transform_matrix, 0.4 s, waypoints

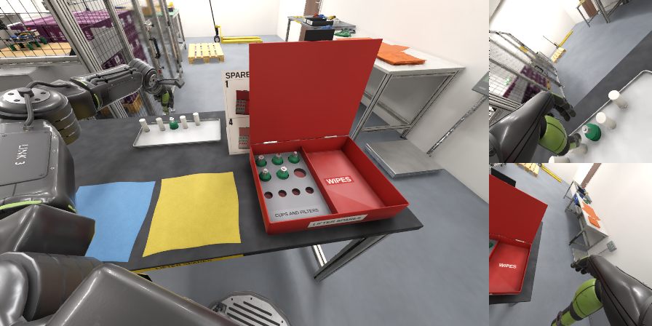R 454 -364 434, 0 0 -100, 100 0 0, 96, tips 15 -12 123, 21 106 124, 4 106 125, -13 107 122, -28 104 102. L 637 570 105, 5 16 -98, -92 -38 -11, 31, tips 15 -23 124, 23 -70 125, 6 -70 125, -10 -40 66, -22 -39 59. Base. Head 20 46. Camera 98 28 484, 65 24 -72, 34 -94 0
right matrix: 0.001 1.000 -0.002 0.454 1.000 -0.001 0.001 -0.364 0.001 -0.002 -1.000 0.434; gripper: 0.096; thumb: 0.015 -0.012 0.123; index: 0.021 0.106 0.124; middle: 0.004 0.106 0.125; ring: -0.013 0.107 0.122; little: -0.028 0.104 0.102
left matrix: 0.394 -0.918 0.052 0.637 -0.910 -0.381 0.165 0.570 -0.131 -0.112 -0.985 0.105; gripper: 0.031; thumb: 0.015 -0.023 0.124; index: 0.023 -0.070 0.125; middle: 0.006 -0.070 0.125; ring: -0.010 -0.040 0.066; little: -0.022 -0.039 0.059
base: 0.000 0.000 0.000
head: 0.348 0.801

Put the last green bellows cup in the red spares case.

right matrix: 0.001 1.000 -0.001 0.454 1.000 -0.001 0.002 -0.364 0.002 -0.001 -1.000 0.434
left matrix: 0.394 -0.918 0.052 0.641 -0.910 -0.381 0.165 0.572 -0.132 -0.112 -0.985 0.051; gripper: 0.032; index: 0.024 -0.069 0.125; little: -0.021 -0.039 0.059
head: 0.346 0.801
